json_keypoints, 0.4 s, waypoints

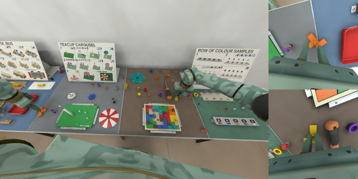R 549 -234 25, 0 0 -100, -4 100 0, 11. L 258 680 51, -2 0 -100, 28 96 0, 28. Base. Camera 132 14 584, 59 11 -80, 19 -98 0
{"right": {"points": [548.5, -233.1, 145.2, 549.5, -249.1, 25.3, 548.2, -218.2, 25.1]}, "left": {"points": [260.1, 679.4, 171.3, 264.9, 702.8, 51.3, 251.6, 656.8, 51.4]}, "base": [0.0, 0.0, 0.000]}

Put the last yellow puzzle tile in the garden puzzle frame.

{"right": {"points": [540.0, -225.6, 186.2, 541.9, -236.0, 66.3, 538.7, -216.3, 66.2]}, "left": {"points": [260.2, 679.3, 171.3, 265.0, 702.7, 51.3, 251.6, 656.7, 51.4]}}
